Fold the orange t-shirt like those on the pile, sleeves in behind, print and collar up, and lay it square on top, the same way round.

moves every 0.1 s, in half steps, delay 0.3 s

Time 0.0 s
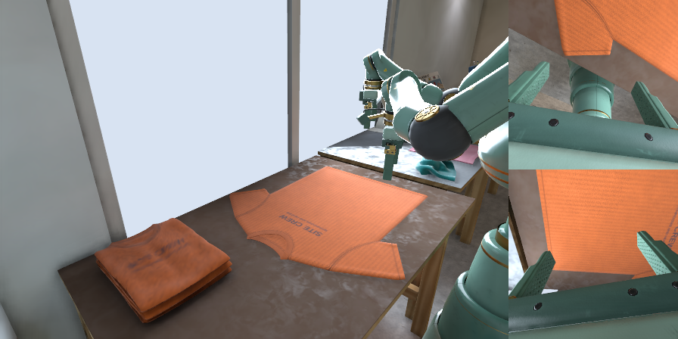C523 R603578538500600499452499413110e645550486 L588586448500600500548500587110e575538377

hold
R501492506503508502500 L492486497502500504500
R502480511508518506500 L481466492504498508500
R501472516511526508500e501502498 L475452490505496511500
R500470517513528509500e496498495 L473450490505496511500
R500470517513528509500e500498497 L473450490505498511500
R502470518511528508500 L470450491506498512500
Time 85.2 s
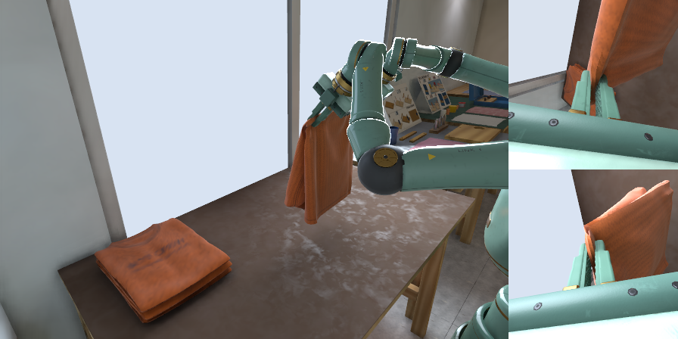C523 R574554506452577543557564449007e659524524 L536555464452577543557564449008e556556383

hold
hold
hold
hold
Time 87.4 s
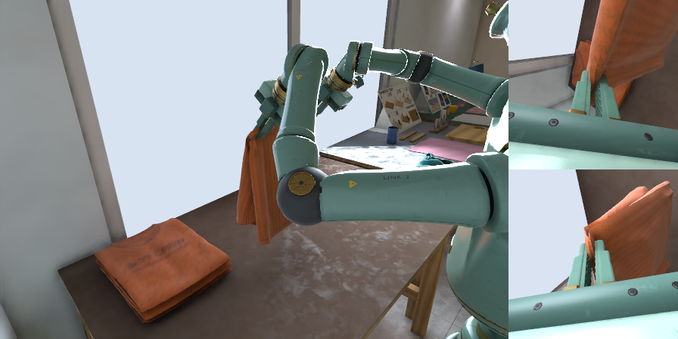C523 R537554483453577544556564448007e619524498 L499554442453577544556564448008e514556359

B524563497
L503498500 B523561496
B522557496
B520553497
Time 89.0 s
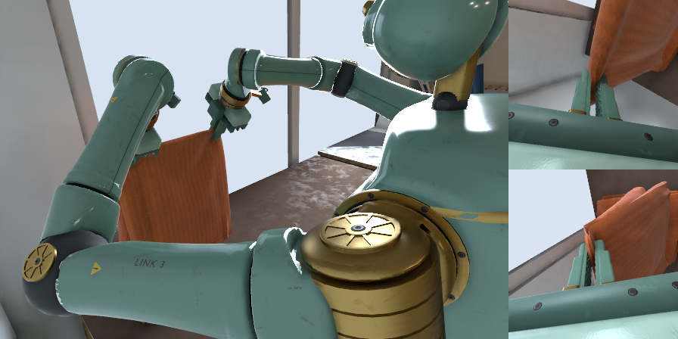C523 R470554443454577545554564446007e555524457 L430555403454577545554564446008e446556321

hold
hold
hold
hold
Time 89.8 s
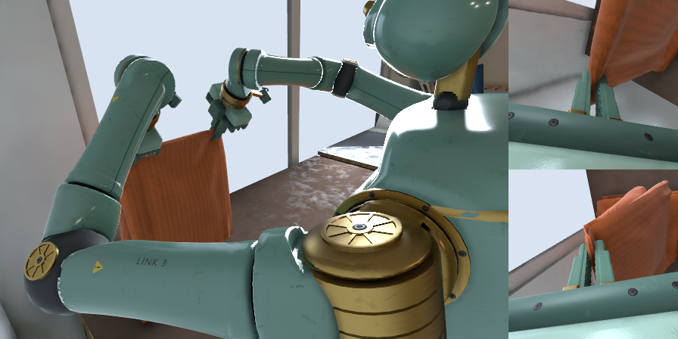C523 R470554443454577545554564446007e555524458 L430554403454577545554564446008e446556321

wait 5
B501500500
B505500498
B511499496
B515498495
B516498495
B514498496
B509499497
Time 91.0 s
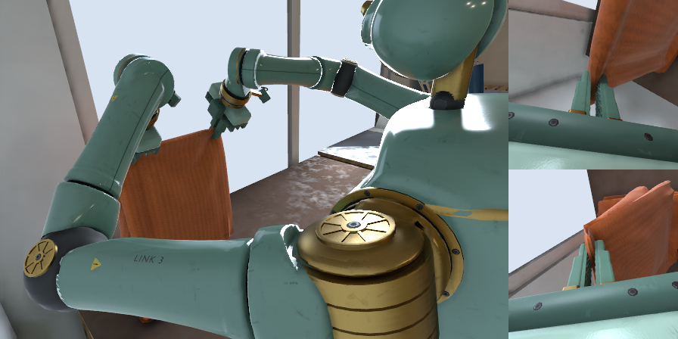C523 R469554445454576546554565446007e554524459 L429554405454576546554564446008e444556324

hold
hold
hold
hold
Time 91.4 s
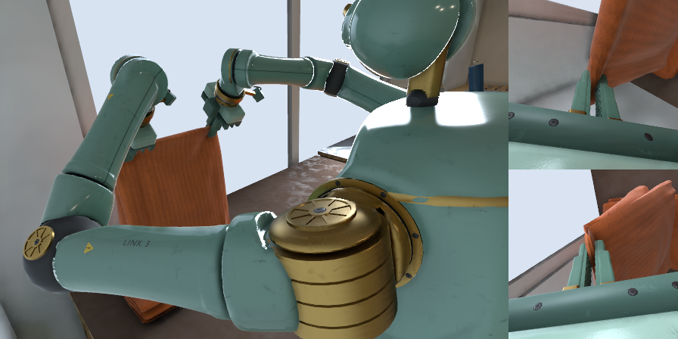C523 R466554451455577546553564445007e552524464 L426555412455577546553564445008e440556330

hold
hold
hold
hold
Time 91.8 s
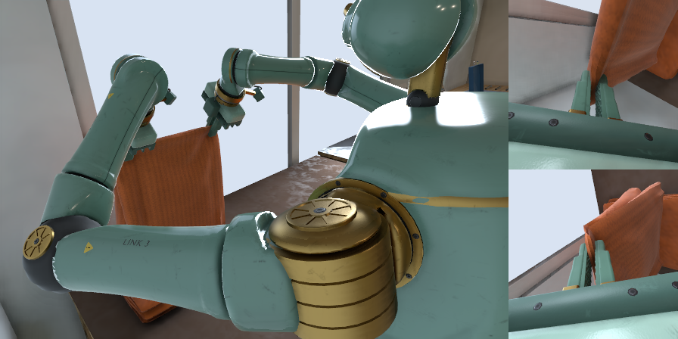C523 R466554451455577546553564445007e552524464 L426554412455577546553564445008e440556330

hold
hold
hold
hold
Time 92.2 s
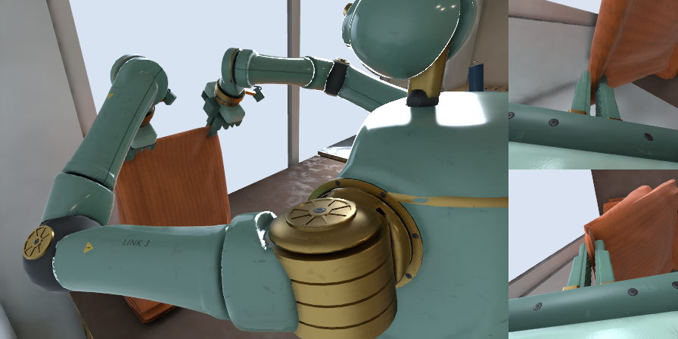C523 R466554451455577546553564445007e552524464 L426554412455577546553564445008e440556330

hold
hold
hold
hold
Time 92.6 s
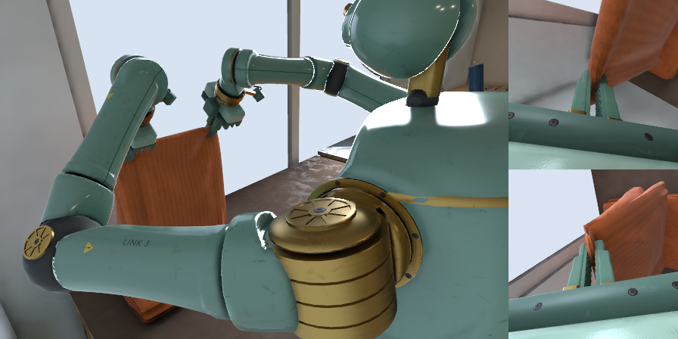C523 R466554451455577546553564445007e552524464 L426554412455577546553564445008e440556330

hold
hold
hold
hold
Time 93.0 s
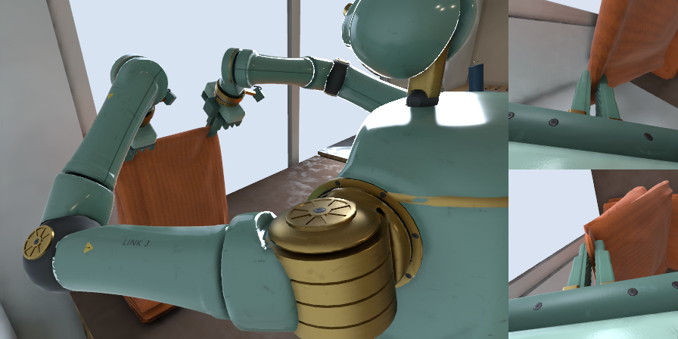C523 R466554451455577546553564445007e552524464 L426554412455577546553564445008e440556330

hold
hold
hold
hold
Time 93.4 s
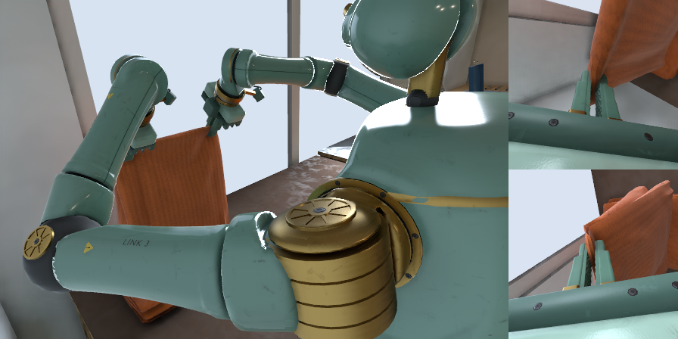C523 R466554451455577546553564445007e552524464 L426554412455577546553564445008e440556330

hold
hold
hold
hold
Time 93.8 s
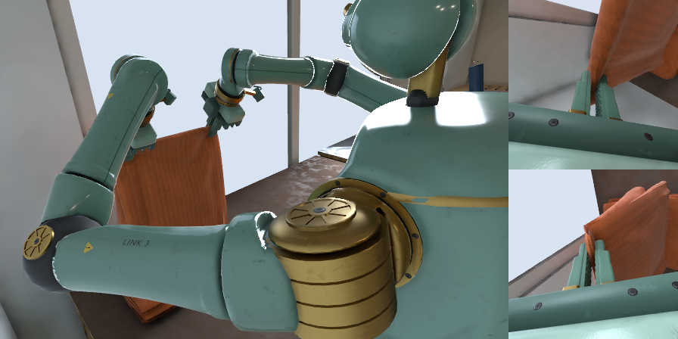C523 R466554451455577546553564445007e552524464 L426554412455577546553564445008e440556330

hold
hold
R484498508503498502500 L484498508503500502500
R466500520507498507500 L466498517507500507500
R458500524509498509500 L458500521507500507500
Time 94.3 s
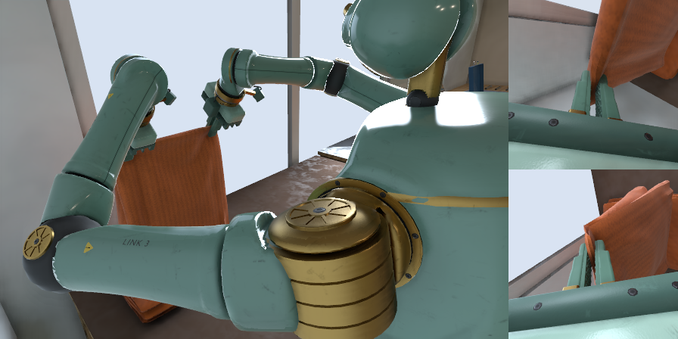C523 R466554451455577546553564445007e552524464 L426554412455577546553564445008e440556330

R461500524509496509500 L458498521509500509500
R463498520509496509500 L460498521509500509500
R463498520509496509500 L463498520509500509500
R462498522507496507500 L463498520509500509500
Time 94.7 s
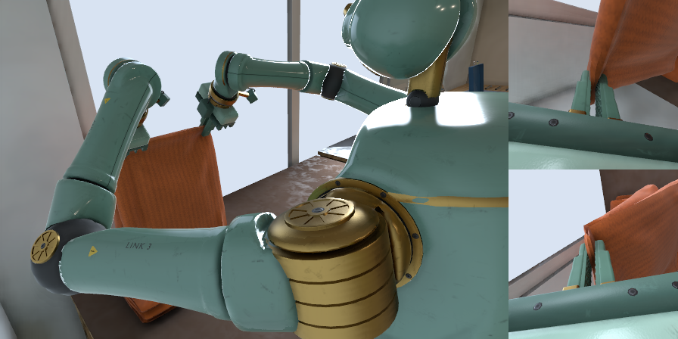C523 R462554454453574548552567447007e549527463 L421555414453574548551567447008e441558331

R462500522507496507500 L462500519509500509500
R465500522509498509500 L463500520507500507500
R466498520507498510500 L466498520507500507500
R469498519506496509500 L467496518509500509500
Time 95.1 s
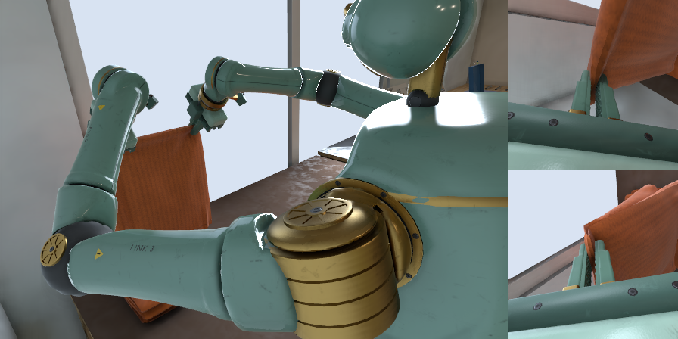C523 R452555459447568550550573453007e546530461 L412555420449568553547573451008e442560333

R469500519507496507500 L467498518509500509500
R469500519507496507500 L469500519507500507500
R472500519507498507500 L470500518507500507500
R474500519507498507500 L474500519507500507500
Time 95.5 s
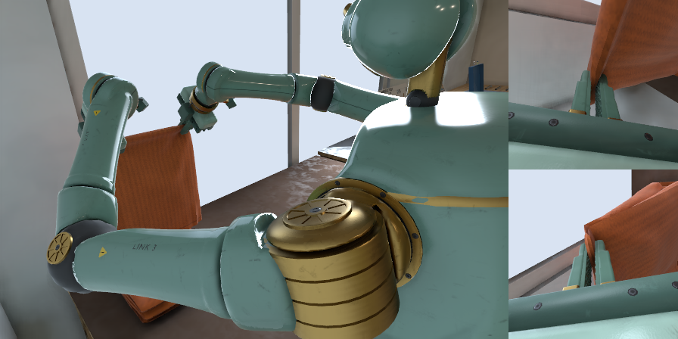C523 R444555464443563552546577457007e543533460 L404555425446563556544578455008e443561335

R474500519507496507500 L474500519505500506500
R474500519507496507500 L476498517505498506500
R476500520505498506500 L476500517507498507500
R477500518505498506500 L476500517507500507500
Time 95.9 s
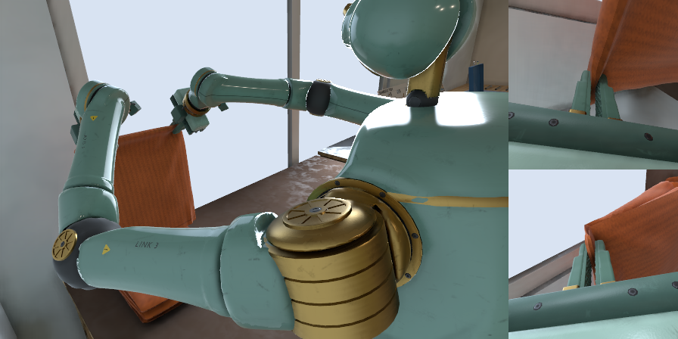C523 R438556468439558554543581461007e540536458 L397556429443558559540582458008e443561336

R478500516505496506500 L477500515506500505500
R478502516505496506500 L478500516506500505500
R477500518505498506500 L478500516505500506500
R478500516507498507500 L478500516505500506500
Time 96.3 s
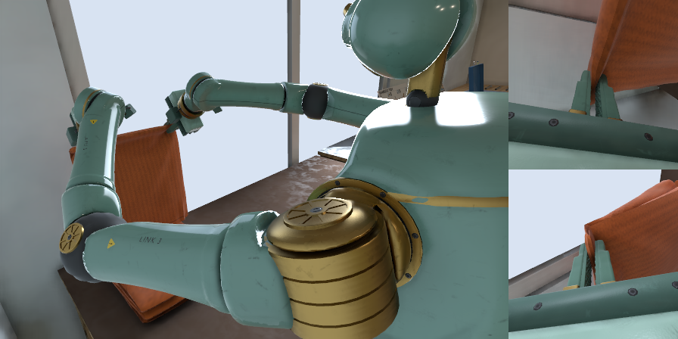C523 R432556473436554555541584465007e538538456 L391556433441553561537585462008e444560339

R480502518507498507500 L480500515505500506500
R481502516505498506500 L480502515505500506500
R481502516504498505500 L480504518505500503500
R481502516504498505500 L481504516505500503500
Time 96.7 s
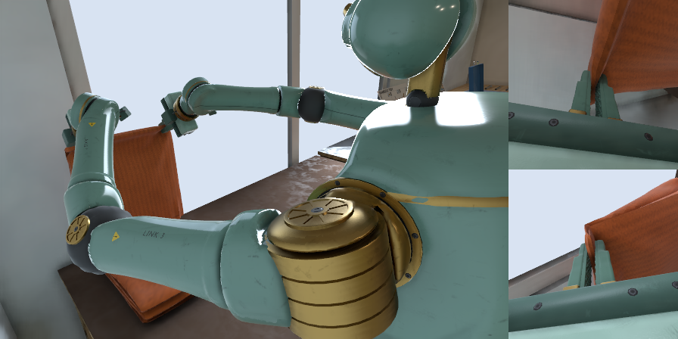C523 R427557477432549555538587469007e536539454 L386557437439549563534587465008e445559342

R480502515505496506500 L482502514505500506500
R481502516505498506500 L482502514505500506500
R482502514504498505500 L482502514505500503500
R482504514504498505500 L483504513505500503500
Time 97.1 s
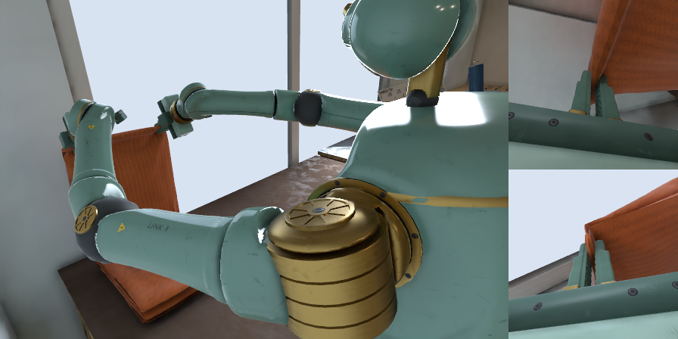C523 R422558480430545555535589472007e533541451 L382558441438545564531589468008e447557345

R485504514504498505500 L483502513504500505500
R485504514504498505500 L483502513504498505500
R486504512504498505500 L486504512505498503500
R486504512504498505500 L486506512505500503500
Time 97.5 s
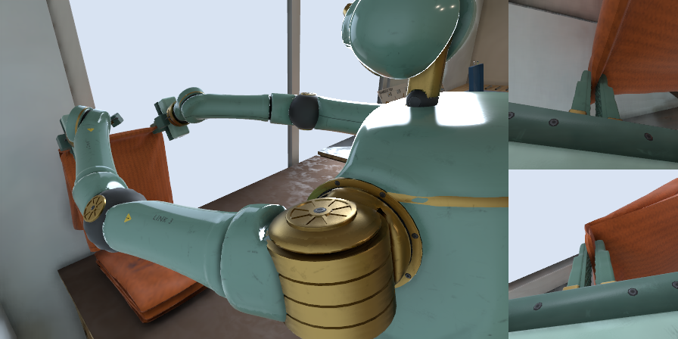C523 R418559484427541555532591475007e530542447 L377559445437541566528591471008e449556349

R486504512504498505500 L486504512504500505500
R488504513505498503500 L487504511504500505500
R490502510505498503500 L490502510
R495500506 L494500505
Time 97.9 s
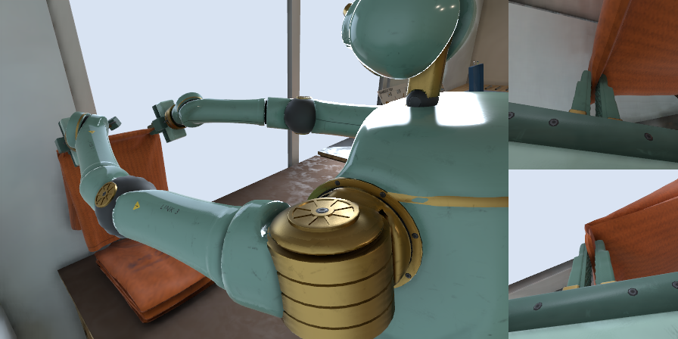C523 R414561487425537555530593478007e527543443 L374561448436537567526593474008e451552353

hold
hold
hold
hold
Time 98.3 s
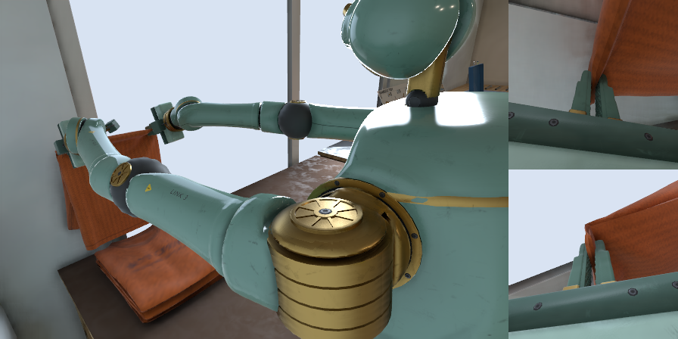C523 R412562489424534555528594480007e523544436 L371562450435535567524594475008e455548359

L501498498502500501500
hold
hold
hold
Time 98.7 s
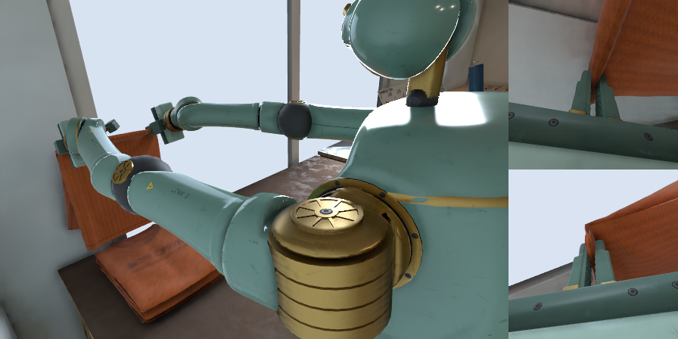C523 R412562489424534555528594480007e523544436 L371562450435535567524594475008e455547359

hold
hold
hold
hold
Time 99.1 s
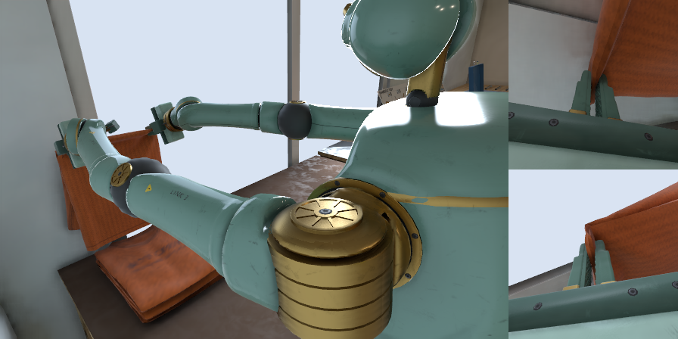C523 R412562489424534555528594480007e523544436 L371562450435534568524594475008e455548358

hold
hold
hold
hold
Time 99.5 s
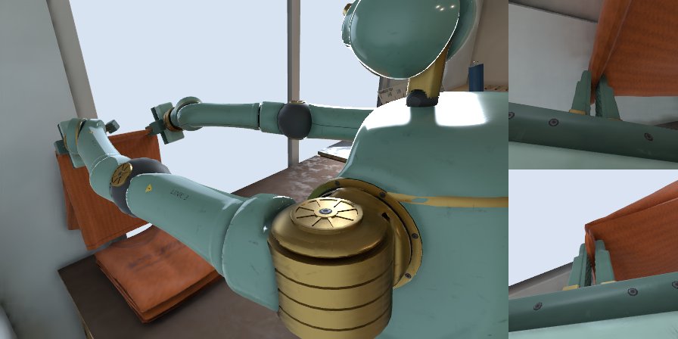C523 R412562489424534555528594480007e523544436 L371562450435534568524594475008e455548358

hold
hold
R501504498 L502504497
R502512497500502500500 L502512497
R503516495 L503516495
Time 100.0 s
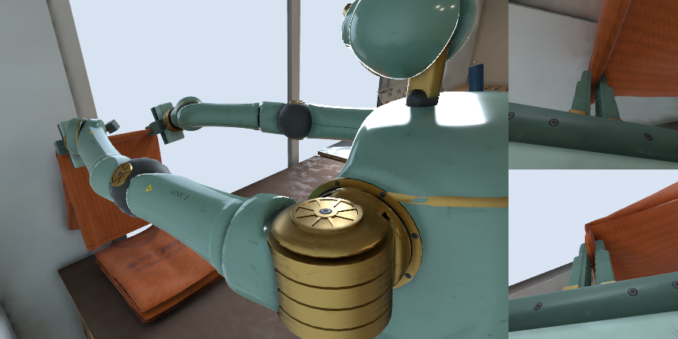C523 R412562489424534555528594480007e523544436 L371562450435534568524594475008e455548358

R506516495500502500500 L506516495500500500500
R510518493500502500500 L509518491
R510518490498502499500 L509518491498500499500
R510518490498502499500 L508518489
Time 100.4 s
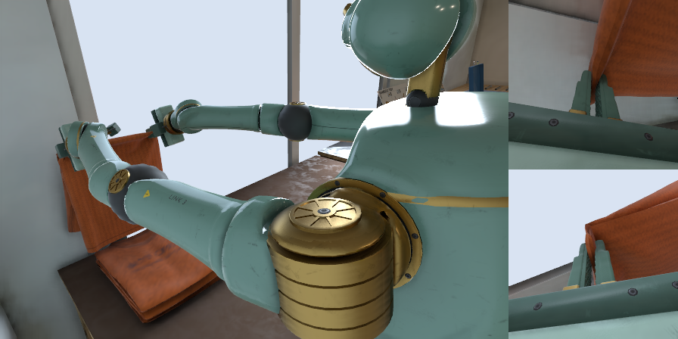C523 R412564489424534556528594480007e523545437 L372564450435534568524594475008e454551357

R511520488498502499500 L511520488
R514522488498504499500 L513522485498500499500
R516522484500504500500e516504522 L517522483
R522524479498504499500e520506527 L521524478498500499500
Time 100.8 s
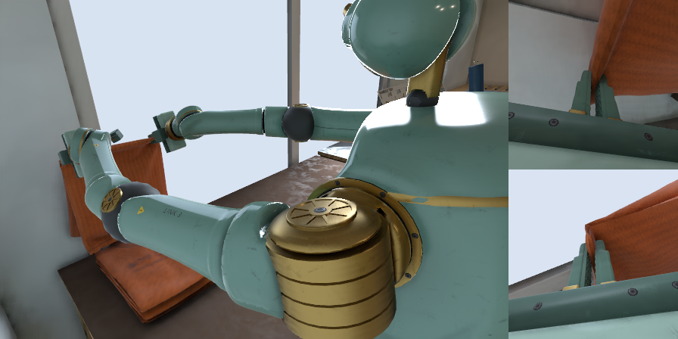C523 R414568487425535556528593479007e526548442 L373568448435536567525593475008e451557353

R526526474498504496500 L525526476498500499500
R527526473498504496500 L527526473497500498500
R530528472498506499500 L528528471
R530526472498506499500 L528528471498500496500
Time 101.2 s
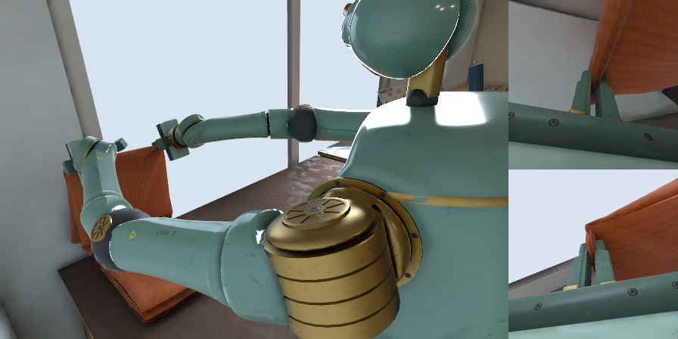C523 R417574484428537558529593477007e530550447 L377574444435537567526593473008e449565346

R528526471498504496500 L528528471
R527526473498506496500 L527526473497500498500
R524528473497506498500 L525526476497500498500
R522528476497506498500 L524526478497500498500
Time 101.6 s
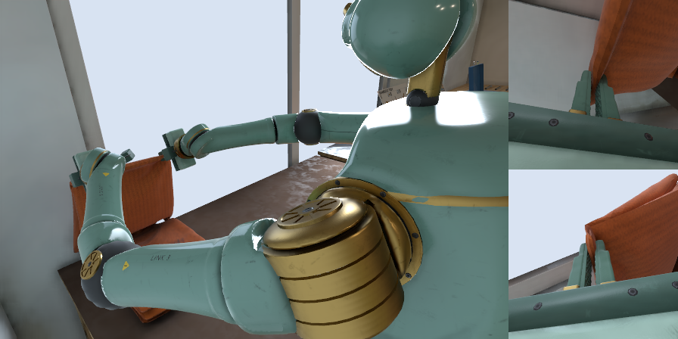C523 R423580478431539560529592474007e534553451 L383580438436540566528592471008e448573338

R524526478497506498500e505508503 L524526478497500498500
R525526476498506496500e505508503 L525526476498500496500
R525526476498506496500 L524526473498500496500
R524530473495504497500 L524528473495500497500
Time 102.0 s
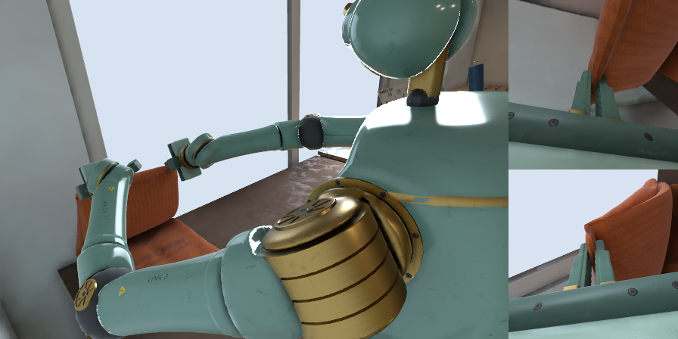C523 R429586472434542562530591471007e536557453 L388586433437542565529591469008e448579331

R524528473495502497500 L525530476495502497500
R527532473496502495500 L527532475496502495500
R530534472496500495500 L528534471496500495500
R528536471495500497500 L528536471495500497500
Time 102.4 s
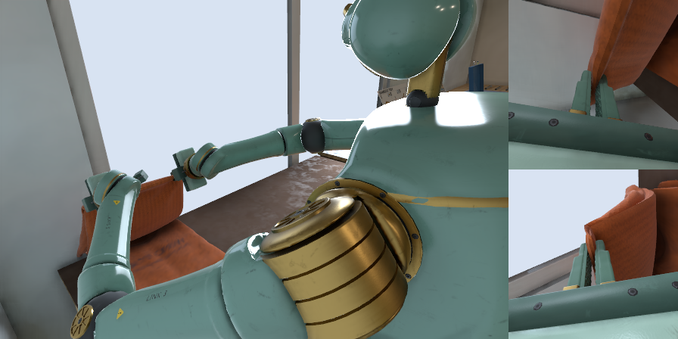C523 R434593467438545563532589467007e537560454 L393593427438546563532589467008e449584325

R528536471495500497500 L530538472495500497500
R530538472496500495500 L528538471495500497500
R527536473496500495500 L527534473496500495500
R517522483 L517520483
